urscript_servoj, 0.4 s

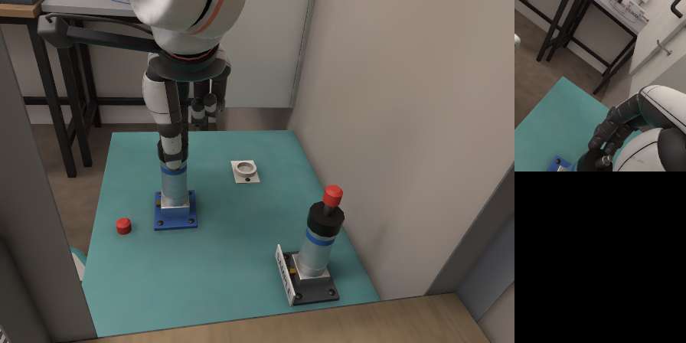R joints 24 28 69 -15 129 -168, 581 -124 135, 1 0 -100, -15 99 0, 41, tips 21 35 177, 34 97 178, 9 97 178, -14 57 93, -30 55 84. Torso joints 385. Camera 663 -579 450, 8 79 -61, 99 -2 11
servoj([0.4257, 0.4899, 1.2060, -0.2547, 2.2469, -2.9255])
rq_move(178)
set_thumb([0.021, 0.035, 0.177])
set_index([0.034, 0.097, 0.178])
set_middle([0.009, 0.097, 0.178])
set_ring([-0.014, 0.057, 0.093])
set_little([-0.030, 0.055, 0.084])
set_torso([0.385])

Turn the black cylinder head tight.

servoj([0.4801, 0.3087, 1.4636, 0.0881, 1.7930, -2.3634])
rq_move(213)
set_thumb([0.024, 0.058, 0.171])
set_index([0.032, 0.086, 0.176])
set_middle([0.008, 0.087, 0.174])
set_ring([-0.014, 0.057, 0.086])
set_little([-0.029, 0.056, 0.077])
